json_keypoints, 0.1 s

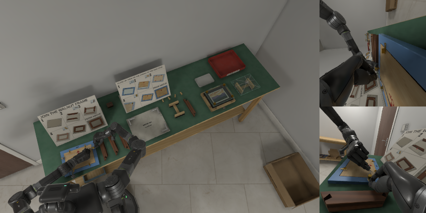R 429 -162 28, -33 53 -78, 40 83 39, 0, tips 14 42 125, 17 51 126, 6 45 63, -10 43 56, -22 42 51. L 418 -94 44, 74 -37 -56, 34 93 -17, 0, tips 14 -42 125, 17 -51 126, 6 -45 63, -10 -43 56, -22 -42 51. Base. Camera -244 -359 1709, 41 -21 -89, -43 -90 1
{"right": {"points": [467.7, -224.9, 122.2, 424.6, -169.8, 24.2, 432.7, -153.3, 32.0], "thumb": [14.3, 41.9, 124.6], "index": [17.2, 51.1, 125.5], "middle": [6.2, 45.2, 62.5], "ring": [-10.0, 43.2, 55.8], "little": [-21.9, 41.9, 50.7]}, "left": {"points": [329.1, -49.7, 111.3, 421.0, -84.8, 41.9, 414.3, -103.3, 45.2], "thumb": [14.0, -42.3, 125.3], "index": [16.7, -51.4, 125.6], "middle": [6.5, -44.9, 63.1], "ring": [-9.7, -43.0, 56.3], "little": [-22.1, -41.7, 51.2]}, "base": [0.0, 0.0, 0.000]}

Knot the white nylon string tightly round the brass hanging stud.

{"right": {"points": [467.8, -225.2, 122.5, 424.7, -170.1, 24.5, 432.8, -153.5, 32.2], "thumb": [15.8, 54.3, 120.3], "index": [18.6, 38.6, 120.8], "middle": [6.2, 44.9, 63.2], "ring": [-10.1, 43.5, 55.6], "little": [-21.5, 41.9, 50.7]}, "left": {"points": [323.7, -62.9, 109.8, 420.8, -84.8, 42.1, 416.7, -104.1, 45.4], "thumb": [16.2, -57.3, 120.2], "index": [19.2, -36.8, 119.6], "middle": [6.4, -44.8, 63.7], "ring": [-9.8, -42.8, 56.6], "little": [-21.8, -41.7, 51.2]}}
